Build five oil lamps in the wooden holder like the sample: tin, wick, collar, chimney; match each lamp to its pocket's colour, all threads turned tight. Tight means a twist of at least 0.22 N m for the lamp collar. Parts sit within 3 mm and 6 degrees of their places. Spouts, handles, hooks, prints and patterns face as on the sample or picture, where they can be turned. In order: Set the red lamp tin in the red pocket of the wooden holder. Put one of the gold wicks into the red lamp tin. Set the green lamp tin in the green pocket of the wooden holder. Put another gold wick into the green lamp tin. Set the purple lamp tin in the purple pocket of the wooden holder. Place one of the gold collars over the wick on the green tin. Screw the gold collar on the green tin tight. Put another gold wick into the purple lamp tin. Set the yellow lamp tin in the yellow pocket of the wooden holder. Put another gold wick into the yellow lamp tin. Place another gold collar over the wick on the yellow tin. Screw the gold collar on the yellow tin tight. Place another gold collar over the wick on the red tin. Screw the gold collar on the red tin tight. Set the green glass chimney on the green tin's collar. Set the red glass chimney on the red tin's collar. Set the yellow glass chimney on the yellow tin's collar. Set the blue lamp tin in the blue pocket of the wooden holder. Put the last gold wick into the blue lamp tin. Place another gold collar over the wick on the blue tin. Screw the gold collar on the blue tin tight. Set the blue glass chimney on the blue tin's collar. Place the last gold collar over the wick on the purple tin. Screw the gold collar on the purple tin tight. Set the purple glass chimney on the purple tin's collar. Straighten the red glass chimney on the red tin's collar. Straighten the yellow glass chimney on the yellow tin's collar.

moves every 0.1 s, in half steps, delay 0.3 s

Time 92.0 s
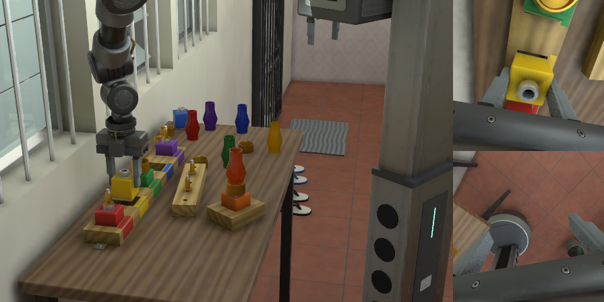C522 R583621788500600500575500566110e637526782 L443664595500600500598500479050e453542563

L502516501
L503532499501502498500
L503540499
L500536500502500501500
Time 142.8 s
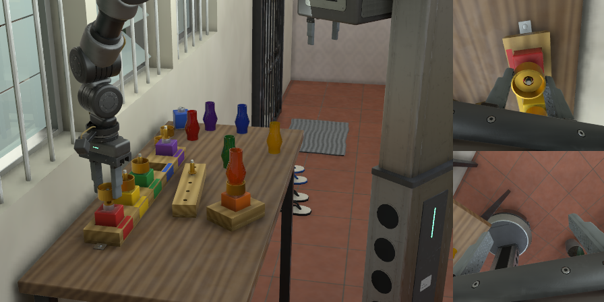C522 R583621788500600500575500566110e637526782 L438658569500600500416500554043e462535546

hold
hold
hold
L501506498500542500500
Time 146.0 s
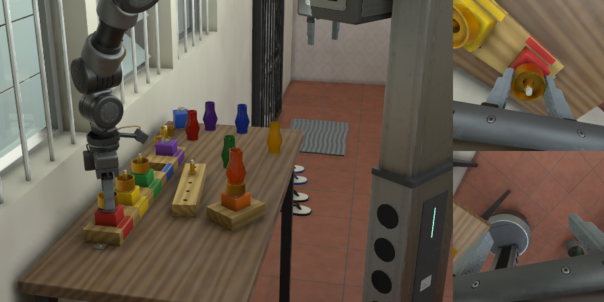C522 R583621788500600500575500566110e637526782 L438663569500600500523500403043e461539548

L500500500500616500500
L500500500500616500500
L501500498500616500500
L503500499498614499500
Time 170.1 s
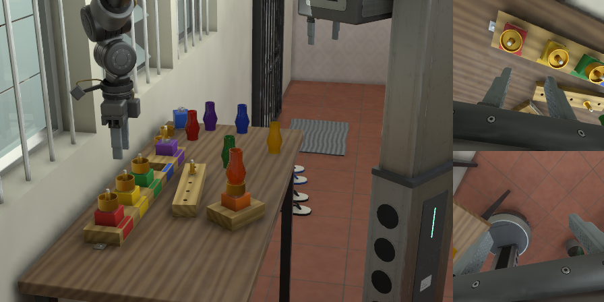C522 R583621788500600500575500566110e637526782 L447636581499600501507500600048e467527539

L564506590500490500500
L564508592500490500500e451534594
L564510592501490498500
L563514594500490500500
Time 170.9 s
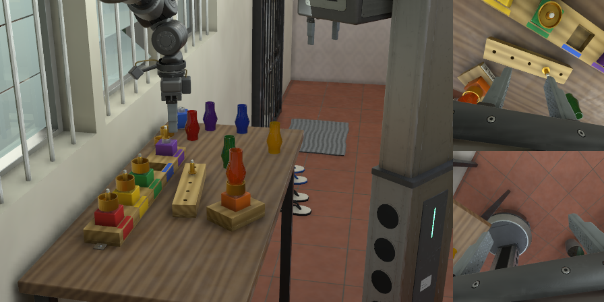C522 R583621788500600500575500566110e637526782 L473636619500600500493500600048e450539570

L563524589500490500500e504528645
L561526589500490500500e514520646
L561532589500490500500e525528633
L560536586500490500500e537538619
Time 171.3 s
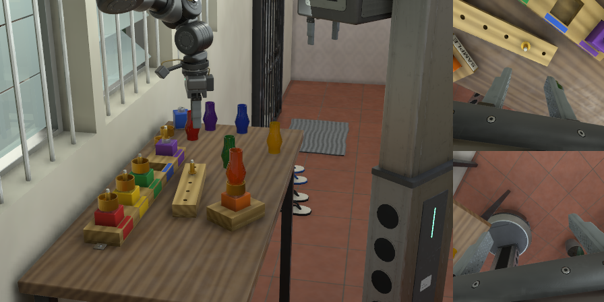C522 R583621788500600500575500566110e637526782 L484640636500600501487499599048e447549597

L555542577500490500500e541542597
L546546565501490498500
L529544541
L513534518500496500500
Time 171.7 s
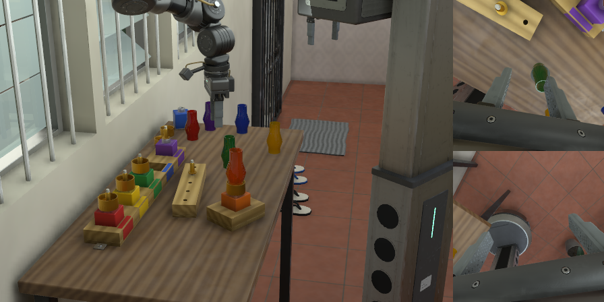C522 R583621788500600500575500566110e637526782 L498647656500600500479500598048e451555624

L504518504
hold
hold
L500500500
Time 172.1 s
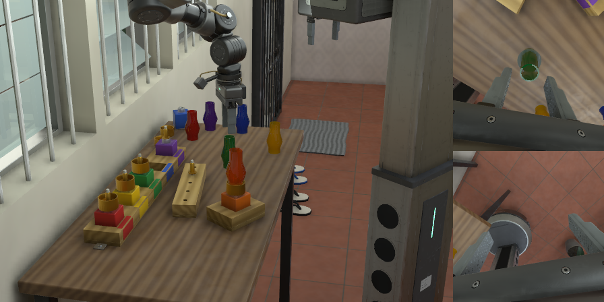C522 R583621788500600500575500566110e637526782 L504655665500600500474500597048e458562634

hold
L500506500
L497514501
L497526501
L500540500
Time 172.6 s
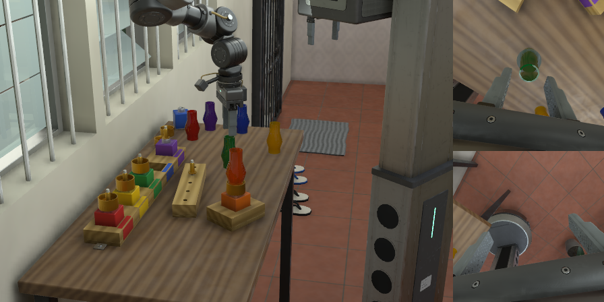C522 R583621788500600500575500566110e637526782 L505656666500600500474500596048e458562635

L500542500
L500530500
L500516500503500499475
L503510499
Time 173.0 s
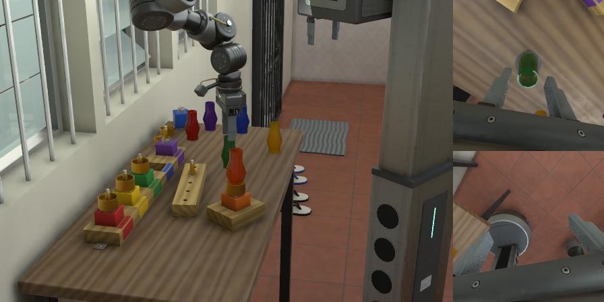C522 R583621788500600500575500566110e637526782 L504661666500600500474500596048e459566634

L500506500500500500500
L500502500
hold
hold
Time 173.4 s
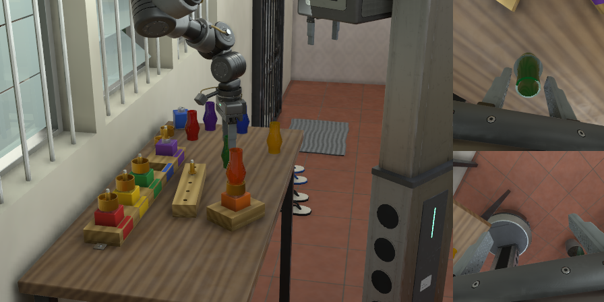C522 R583621788500600500575500566110e637526782 L504666666500600500474500596048e460568632

hold
L500500500500500500490
hold
hold
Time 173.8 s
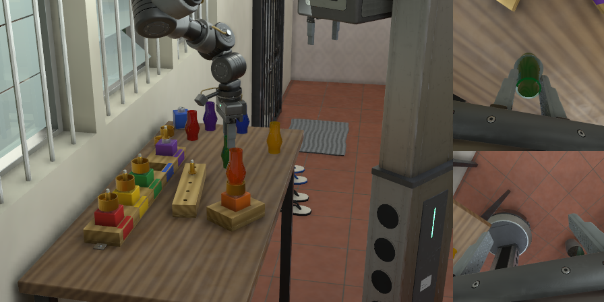C522 R583621788500600500575500566110e637526782 L504666666500600500474500596030e461569633

L500484500
L496462498
L487434489500494500500
L477414479500488500500e464438487
L458414463500484500500
L440426450500482500500
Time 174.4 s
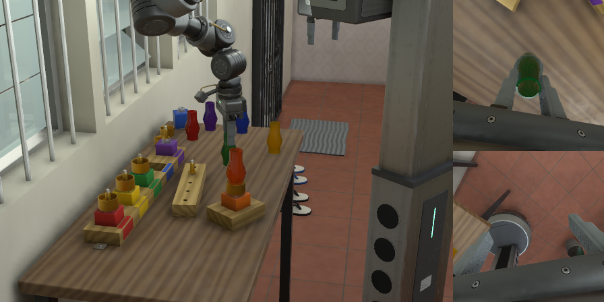C522 R583621788500600500575500566110e637526782 L504664666500600500474500596030e460567633

L426444438498480499500
L418456432498478499500
L416468431500478500500
L416474431500478500500
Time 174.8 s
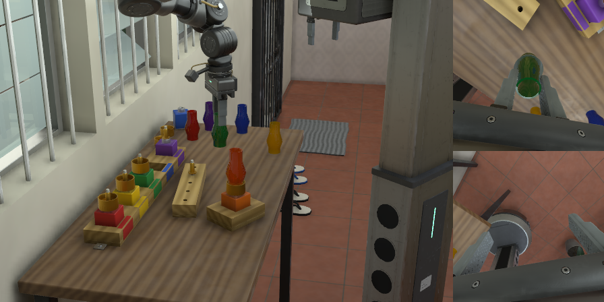C522 R583621788500600500575500566110e637526782 L496646659500600501464499593030e451554625

L415478428500480500500e493456385
L413480428499480502500
L413484428499480502500
L412486429500478500500
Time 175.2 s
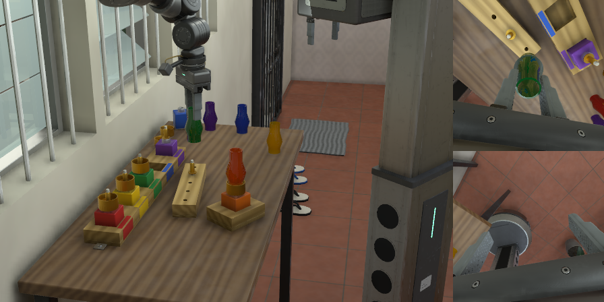C522 R583621788500600500575500566110e637526782 L479639646500600500450500587030e446545601

L418490432500478500500
L428494439500480500500
L446500455499484502500
L467502472499490502500
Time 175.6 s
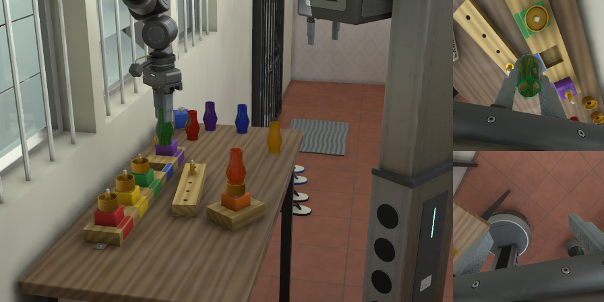C522 R583621788500600500575500566110e637526782 L461635631500600500438500578030e447538579

L484502487
hold
hold
hold
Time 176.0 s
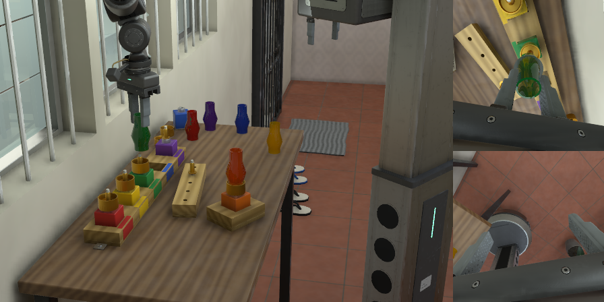C522 R583621788500600500575500566110e637526782 L450635621500600500429500571030e450535568

L501508503
L503518504501500498500
L503528504
L502530501
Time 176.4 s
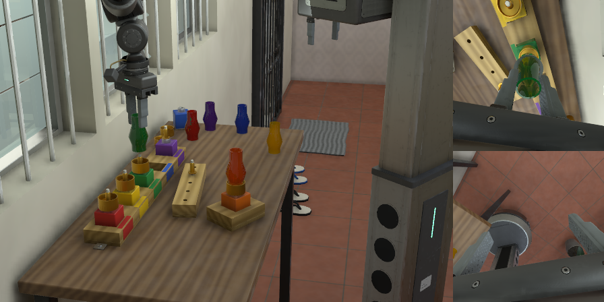C522 R583621788500600500575500566110e637526782 L449635621500600500429500570030e450535568

L500528500
L500522500500502500500
L500518500500514500500
L500512500502526501500
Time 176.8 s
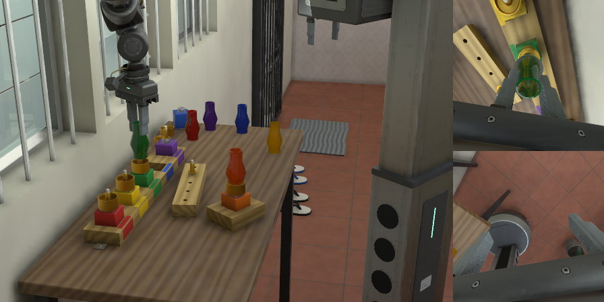C522 R583621788500600500575500566110e637526782 L449641621501600500429500570030e450538570

L500512500502532501500e498500508
L502516501500534500500
L502516501500536500500
L502514501500532500500
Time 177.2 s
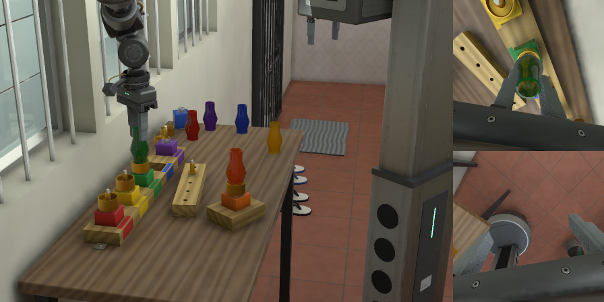C522 R583621788500600500575500566110e637526782 L449644621500600501438500578030e450539571

L502508501501522498500
L503506499
L503504499
hold
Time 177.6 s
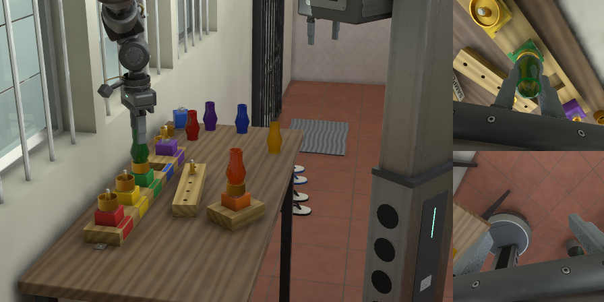C522 R583621788500600500575500566110e637526782 L449646621500600500455500589030e449539572

hold
L502504501500500500500
hold
hold
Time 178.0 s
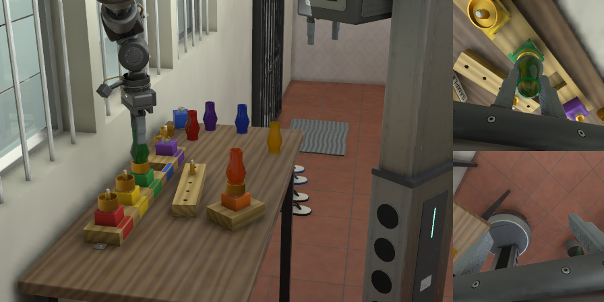C522 R583621788500600500575500566110e637526782 L449646621500600500459500591030e449539572

L502504501501500498518
hold
hold
hold
L500502500
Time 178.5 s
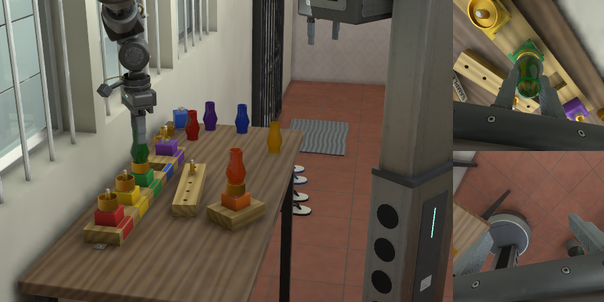C522 R583621788500600500575500566110e637526782 L449646621500600500459500591030e449539572

hold
L501488498
L501470498
L500444504
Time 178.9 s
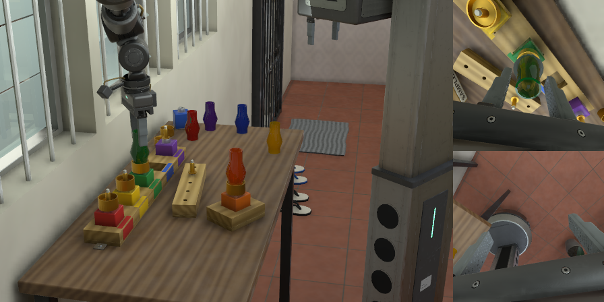C522 R583621788500600500575500566110e637526782 L449646621501600500459500591048e449540572

L502418510
L508414529500498500500
L516432557
L521462587e475488581
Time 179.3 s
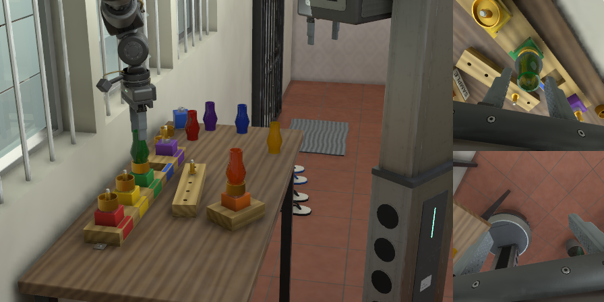C522 R583621788500600500575500566110e637526782 L449640621501600501459500591048e450537570

L527490607e473502607
L529510613498498499500e479514617
L530522615e488522623
L530526611500498500500
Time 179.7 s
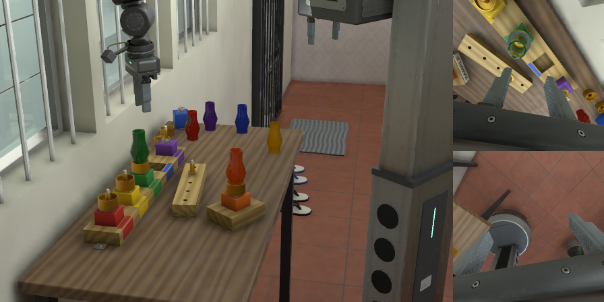C522 R583621788500600500575500566110e637526782 L452627629500600501458499591048e447533577

L530532609
L530534609
L530536611502498501500
L529538608
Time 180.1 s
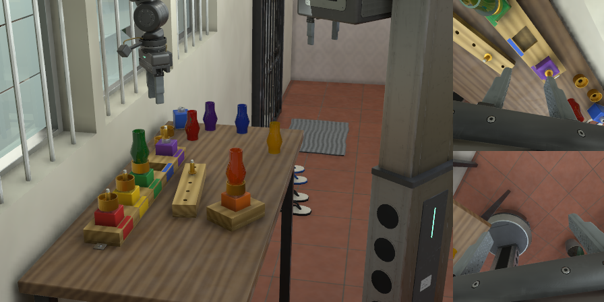C522 R583621788500600500575500566110e637526782 L458630655501600500457500590048e444536601

L529538608
L528540606
L529540608500498500500e551526608
L527542607e560524608
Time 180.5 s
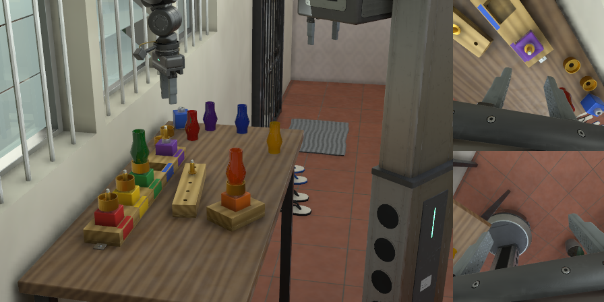C522 R583621788500600500575500566110e637526782 L464637677501600500456500590048e448543624

L527542607
L528542601
L526542596501498503500
L521536578
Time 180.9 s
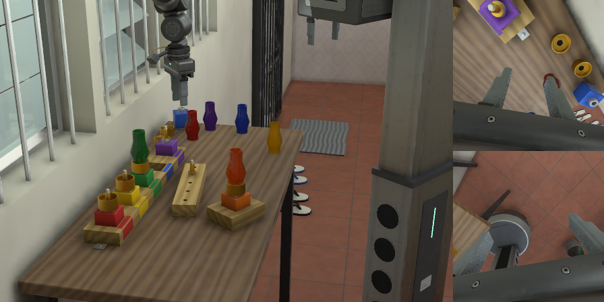C522 R583621788500600500575500566110e637526782 L469646699501600500455501589048e459549646

L514528552
L506516528502500501500
L501508512
hold
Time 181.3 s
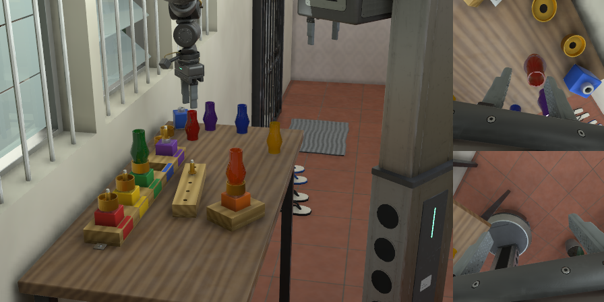C522 R583621788500600500575500566110e637526782 L474653717501600500454501589048e476555666

hold
hold
L499508497
L499520497
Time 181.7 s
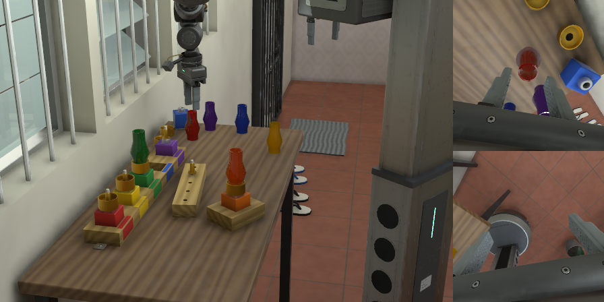C522 R583621788500600500575500566110e637526782 L476656722500600500454500589048e481557669

L499534497
L498542499
L498536499
L500522500500500500475
